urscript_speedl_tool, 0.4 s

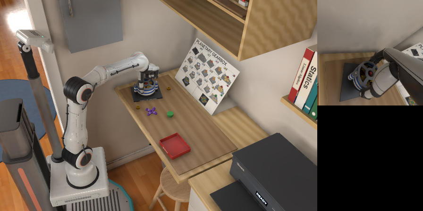R -69 1166 1503, 2 100 1, 31 -1 95, 108, tips 21 2 176, 35 130 178, 9 131 178, -15 61 80, -31 59 72. Base. Camera 1245, 1 67 75, 100 -1 0

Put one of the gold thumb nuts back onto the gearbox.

speedl(in_tool([-0.001, 0.000, 0.000, 0.00, 0.00, 0.00]), a=5)
rq_move(36)
set_thumb([0.000, -0.011, 0.000])
set_index([-0.002, 0.009, 0.000])
set_middle([0.000, 0.008, 0.000])
set_ring([-0.001, -0.005, 0.016])
set_little([0.000, -0.008, 0.019])
set_base([0.000, 0.000, 0.000])
